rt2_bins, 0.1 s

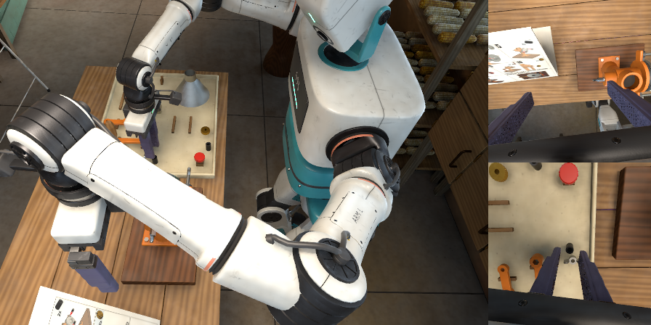R 502 -30 71, 0 0 -100, 17 99 0, 32. L 470 350 311, 0 0 -100, 4 -100 0, 128. Base. Camera 305 577 835, -6 -59 -80, -100 2 6

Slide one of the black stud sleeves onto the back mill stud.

0 128 128 120 128 128 128 192 128 128 128 128 128 128 0 128 128 128
